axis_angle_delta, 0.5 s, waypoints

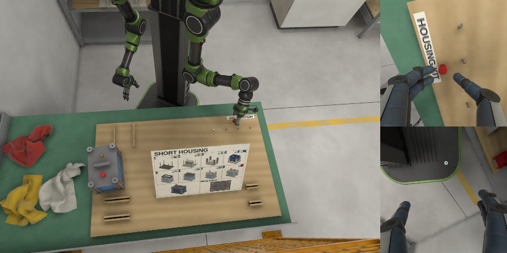R 128 -222 549, 0 0 -100, 100 0 0, 126, tips 0 -75 146, 12 74 147, -12 74 147. L 210 530 897, -1 0 -100, 97 22 -1, 36, tips 0 27 145, 12 -27 146, -12 -26 147. Base. Camera 882 459 2075, -40 -11 -91, -39 92 7

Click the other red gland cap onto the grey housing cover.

right position: 0.0 0.0 0.0; thumb: 0.0 0.0 0.0; index: 0.0 0.0 0.0; middle: 0.0 0.0 0.0
left position: 0.0 0.0 -2.5; rotation: 0.88 -0.44 0.17 0.1; gripper: 2.1; thumb: 0.0 -0.8 0.0; index: 0.0 0.8 0.0; middle: 0.0 0.9 0.0
base: 0.0 0.0 0.0
